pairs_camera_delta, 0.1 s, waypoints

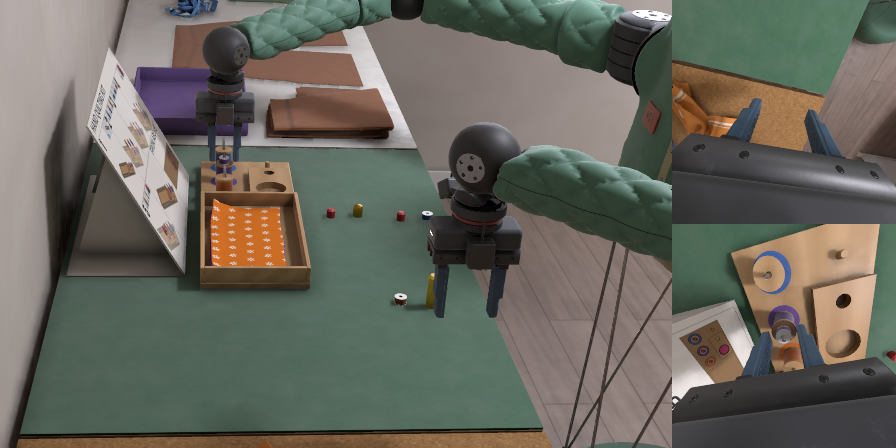R -216 -135 2170, -6 90 43, 99 1 12, 34. L 169 107 1456, -6 90 43, 99 1 12, 59. Camera 891, 6 -90 -43

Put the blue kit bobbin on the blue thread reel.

R: position x=+12 y=-24 z=-11 rotation rx=-0.1 ry=-0.6 rz=+0.1 | L: position x=+0 y=+0 z=+0 rotation rx=-0.4 ry=+0.0 rz=+0.2
